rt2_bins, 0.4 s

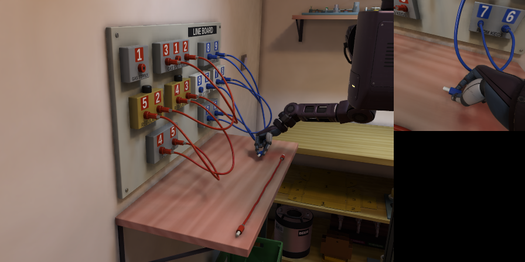R 350 -415 34, 11 49 -86, 96 -28 -4, 1, tips 12 30 105, 13 51 106, 5 37 54, -8 35 49, -18 34 44. Base. Camera 298 962 547, 21 -93 -30, -98 -22 0

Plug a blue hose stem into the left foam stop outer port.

0 74 135 179 171 152 66 255 128 128 128 128 128 128 128 129 128 128 129 127 128 129 127 128 128 128
